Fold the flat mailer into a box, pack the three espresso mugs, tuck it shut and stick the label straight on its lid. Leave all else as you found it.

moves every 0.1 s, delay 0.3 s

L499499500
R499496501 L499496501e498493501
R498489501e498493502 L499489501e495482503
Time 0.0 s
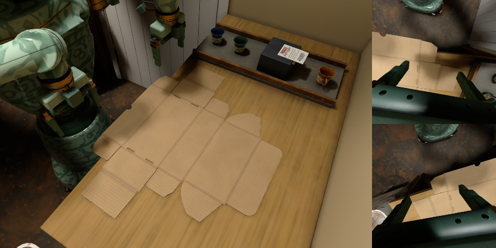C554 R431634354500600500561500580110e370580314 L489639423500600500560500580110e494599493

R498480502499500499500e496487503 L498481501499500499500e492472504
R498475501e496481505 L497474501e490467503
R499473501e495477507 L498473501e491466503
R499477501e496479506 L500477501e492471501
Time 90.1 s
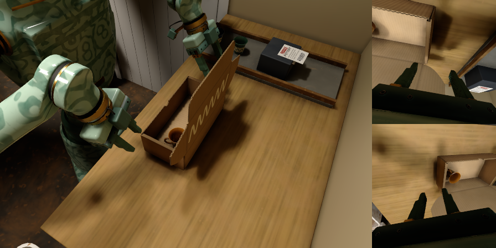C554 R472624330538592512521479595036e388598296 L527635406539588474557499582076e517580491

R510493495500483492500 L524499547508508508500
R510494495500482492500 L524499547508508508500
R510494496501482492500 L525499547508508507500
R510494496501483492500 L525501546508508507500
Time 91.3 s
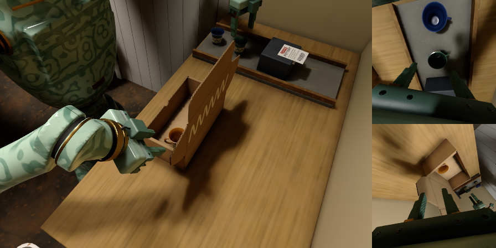C554 R486617324545575548443483580036e396607299 L553639456504600493580501560076e508586517

R511496495500483492500
R511496495500483492500
R510496494500484493500
R506498497500490495500
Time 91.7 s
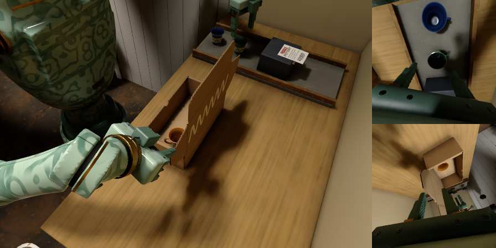C554 R491616322540570560423491563036e404607302 L553639456504600494580500560076e508586517

R502499499500496498500
hold
hold
hold
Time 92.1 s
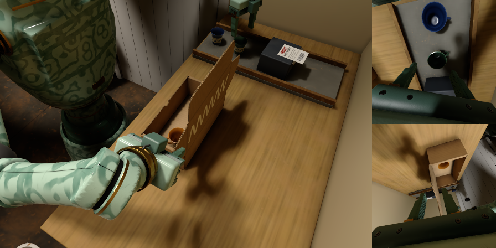C554 R494615320535567566413496550036e410606304 L553639456504600494580500560076e508586517

hold
L500505502500507500500
L500511503500514500500
L500514504500517500500
L500513504500517500500
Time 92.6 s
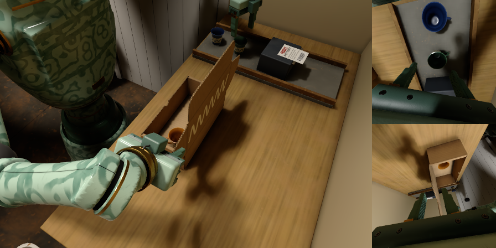C554 R494615320535567566413496550036e410606304 L553640456504600494582500557076e508586517

L500513504501514500500
L499513503500510500500
L499514502500505500500
L500514501
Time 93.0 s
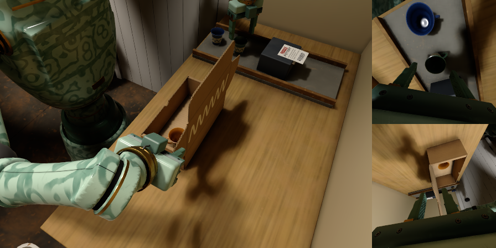C554 R494615320535567566413496550036e410606304 L554646458502600493593500537076e507589517

L500514500e500500500
L500513500
L499513500
L499513500
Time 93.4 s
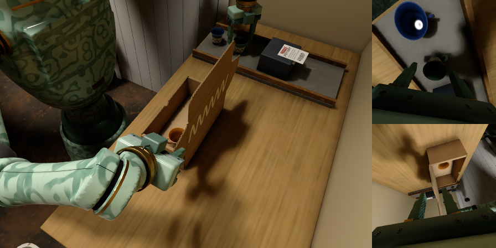C554 R494615320535567566413496550036e410606304 L554652458502600493595500532076e507591517

L499508501
hold
L500499500
L500499500500500499466
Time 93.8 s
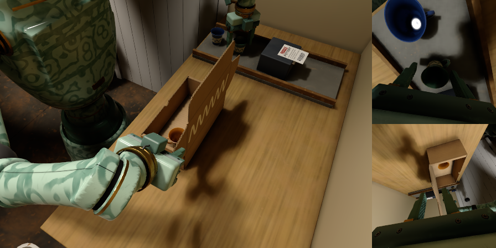C554 R494615320535567566413496550036e410606304 L553657458502600493595500533076e508592517

hold
L499499500500500500500
hold
hold
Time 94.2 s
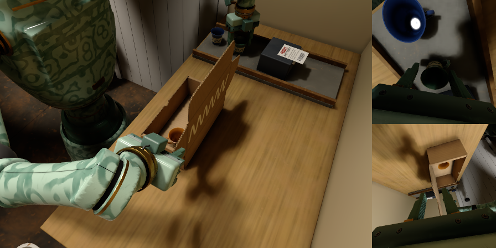C554 R494615320535567566413496550036e410606304 L553657458503600493595500533051e508592517

hold
L500479500
L499458500
L496448496500497500500
L492453488500493500500
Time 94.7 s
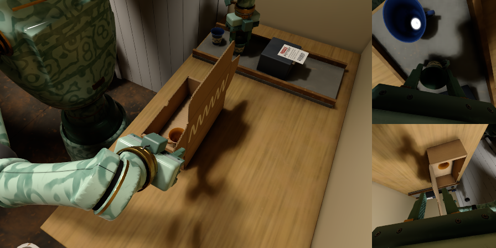C554 R494615320535567566413496550036e410606304 L553657458502600494595500533051e507591517

L485469475500487500500
R500500500 L478486463500482500500
L473496457500480500500
L472498456500480500500
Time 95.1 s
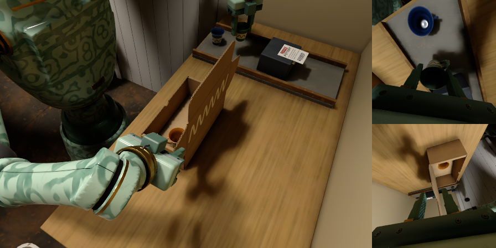C554 R494615320535567566413496550036e410606304 L552637455503600493592500539051e508585516

L472499456499481501500
L472500456499480501500e511486467
L473499457499480500500
L472499457500481500500
